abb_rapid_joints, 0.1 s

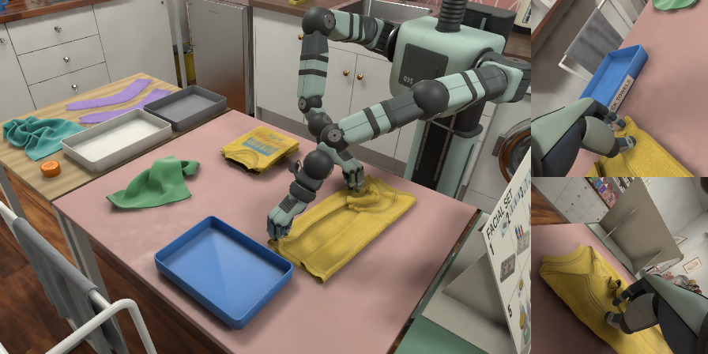R joints 113 2 21 98 -34 -9 -78, 430 70 829, -1 28 -96, -2 96 28, 5, tips 12 27 104, 13 52 105, 5 37 62, -8 34 56. L joints 97 -2 39 41 35 -10 -27, 711 97 827, -1 -1 -100, -100 -1 1, 10, tips 13 -23 105, 13 -55 105, 5 -37 62, -8 -34 55. Torso joints 684. Base. Camera 1157 668 1534, -46 -66 -59, -82 57 0
T_ROB_R: MoveAbsJ [112.8,1.7,20.9,98.2,-33.9,-9.2,-77.9], vmax, fine, tool0;
T_ROB_R: g_MoveTo 5.4;
T_ROB_R: Set_thumb [12.2,26.5,103.9];
T_ROB_R: Set_index [12.9,51.8,104.9];
T_ROB_R: Set_middle [5.1,37.1,62.0];
T_ROB_R: Set_ring [-8.4,33.7,56.0];
T_ROB_L: MoveAbsJ [96.9,-1.7,38.8,40.8,34.6,-10.4,-26.7], vmax, fine, tool0;
T_ROB_L: g_MoveTo 9.9;
T_ROB_L: Set_thumb [12.5,-23.4,104.6];
T_ROB_L: Set_index [12.5,-55.0,105.3];
T_ROB_L: Set_middle [5.4,-36.8,62.4];
T_ROB_L: Set_ring [-8.3,-33.7,55.3];
Set_torso [684.5];
Set_base [0.0,0.0,0.0];

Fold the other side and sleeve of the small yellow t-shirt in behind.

T_ROB_R: MoveAbsJ [110.9,2.3,21.8,97.3,-32.7,-9.2,-79.2], vmax, fine, tool0;
T_ROB_R: g_MoveTo 7.5;
T_ROB_R: Set_thumb [13.0,24.9,104.5];
T_ROB_R: Set_index [12.4,53.4,105.2];
T_ROB_R: Set_middle [4.7,36.5,62.1];
T_ROB_R: Set_ring [-8.4,33.8,56.4];
T_ROB_L: MoveAbsJ [95.3,-2.4,38.3,38.9,33.9,-10.5,-26.7], vmax, fine, tool0;
T_ROB_L: g_MoveTo 10.1;
T_ROB_L: Set_thumb [12.6,-23.3,104.6];
T_ROB_L: Set_index [12.2,-55.6,105.1];
T_ROB_L: Set_middle [5.4,-36.8,62.6];
T_ROB_L: Set_ring [-8.3,-34.2,55.6];
Set_torso [683.5];
Set_base [0.0,0.1,0.0];
